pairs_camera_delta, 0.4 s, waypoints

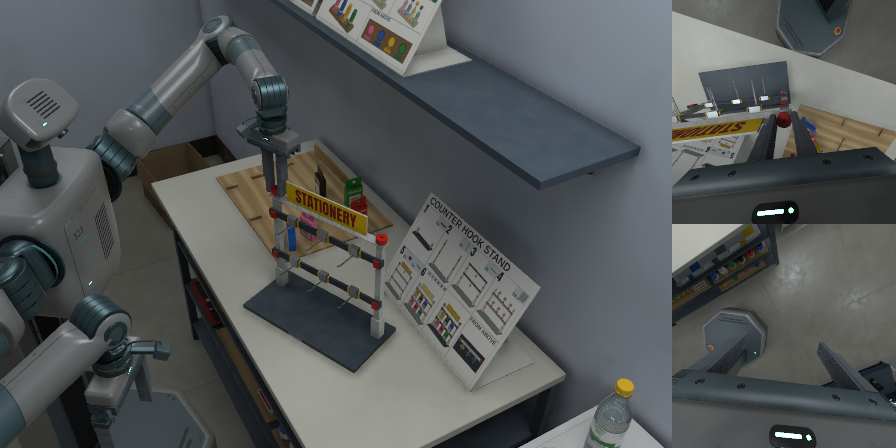R -359 357 1169, 0 80 60, -12 59 -79, 128. L -148 -88 1646, 0 80 60, -80 -36 48, 27. Base. Camera 1999, 0 -80 -60

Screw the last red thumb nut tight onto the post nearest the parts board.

R: position x=+0 y=+0 z=+0 rotation rx=-0.1 ry=+0.0 rz=+0.0 | L: position x=+0 y=+0 z=+0 rotation rx=+0.1 ry=+47.5 rz=+35.5 grip=-13 | base forward=+0 left=+0 turn_left=+0.0
